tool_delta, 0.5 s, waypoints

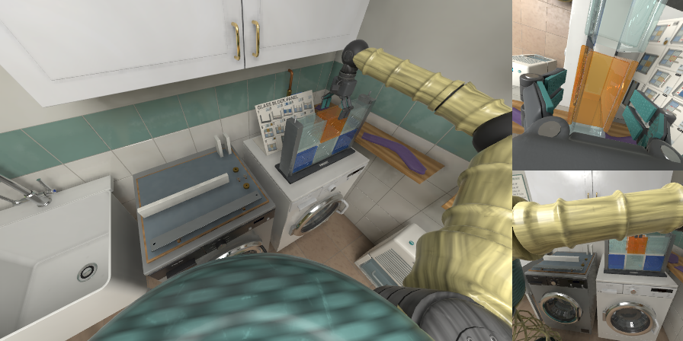R 363 415 741, 0 100 0, -48 -1 88, 102. Base. Head -8 48. Camera 1588, 0 75 67, 100 0 0

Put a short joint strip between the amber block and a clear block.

R599500450501500529500 B500500500 E500495
